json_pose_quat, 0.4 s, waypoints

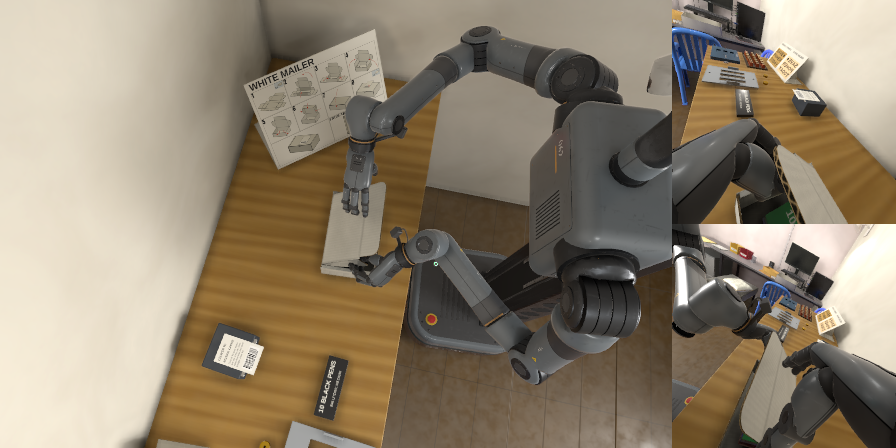R 481 -60 244, -18 3 -98, 18 98 -1, 96, tips 17 -13 122, 29 106 124, 6 107 125, -18 107 121. L 486 106 131, 73 -30 -62, -20 -95 22, 0, tips 17 -38 123, 24 -54 125, 6 -54 125, -13 -53 121. Base. Camera 486 406 1309, 6 -33 -94, -99 -15 -1
{"right": {"position": [0.481, -0.060, 0.244], "rotation": [0.091, -0.091, -0.992, -0.005], "gripper": 0.096, "thumb": [0.017, -0.013, 0.122], "index": [0.029, 0.106, 0.124], "middle": [0.006, 0.107, 0.125], "ring": [-0.018, 0.107, 0.121]}, "left": {"position": [0.486, 0.106, 0.131], "rotation": [0.143, 0.898, -0.047, 0.413], "gripper": 0.000, "thumb": [0.017, -0.038, 0.123], "index": [0.024, -0.054, 0.125], "middle": [0.006, -0.054, 0.125], "ring": [-0.013, -0.053, 0.121]}, "base": [0.000, 0.000, 0.000]}

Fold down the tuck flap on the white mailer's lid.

{"right": {"position": [0.482, -0.059, 0.242], "rotation": [0.090, -0.099, -0.991, -0.006]}, "left": {"position": [0.486, 0.106, 0.129], "rotation": [0.145, 0.900, -0.050, 0.409], "thumb": [0.019, -0.050, 0.119], "index": [0.023, -0.046, 0.122], "middle": [0.006, -0.050, 0.122], "ring": [-0.013, -0.049, 0.119]}, "base": [0.000, 0.000, 0.001]}
